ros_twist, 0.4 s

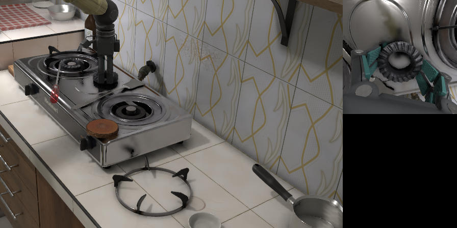R 915 -56 129, 1 -1 -100, 62 79 0, 90. Camera -46 -1312 836, 64 61 -48, 72 -69 8

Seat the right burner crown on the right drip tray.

twist: {linear: {x: -0.001, y: -0.006, z: 0.082}, angular: {x: 0.00, y: 0.00, z: 0.00}}
gripper: {position: 0.074}
